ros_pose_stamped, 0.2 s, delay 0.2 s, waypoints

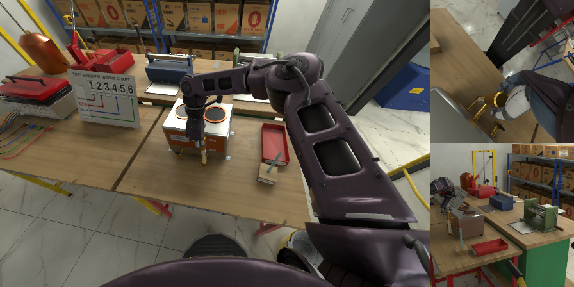R 480 43 227, 31 -1 -95, -95 6 -31, 32, tips 13 16 105, 21 60 105, 5 61 105, -9 36 47, -18 35 43. Base. Camera 127 -3 652, 61 -1 -79, -2 -100 0
pose: {position: {x: 0.4803, y: 0.0434, z: 0.2269}, orientation: {x: -0.677, y: 0.720, z: -0.109, w: 0.110}}
gripper: {position: 0.0319}
thumb: {thumb_x: 0.0126, thumb_y: 0.0163, thumb_z: 0.1046}
index: {index_x: 0.0206, index_y: 0.0603, index_z: 0.1052}
middle: {middle_x: 0.0049, middle_y: 0.0613, middle_z: 0.1053}
ring: {ring_x: -0.0086, ring_y: 0.0360, ring_z: 0.0469}
little: {little_x: -0.0182, little_y: 0.0348, little_z: 0.0432}
base: {forward: 0.0000, left: 0.0000, turn_left: 0.000}

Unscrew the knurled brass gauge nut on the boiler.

pose: {position: {x: 0.4808, y: 0.0430, z: 0.2268}, orientation: {x: -0.259, y: 0.953, z: -0.150, w: 0.043}}
gripper: {position: 0.0399}
thumb: {thumb_x: 0.0120, thumb_y: 0.0123, thumb_z: 0.1047}
index: {index_x: 0.0205, index_y: 0.0643, index_z: 0.1053}
middle: {middle_x: 0.0050, middle_y: 0.0656, middle_z: 0.1055}
ring: {ring_x: -0.0086, ring_y: 0.0350, ring_z: 0.0509}
little: {little_x: -0.0177, little_y: 0.0339, little_z: 0.0431}
base: {forward: -0.0001, left: -0.0001, turn_left: 0.000}
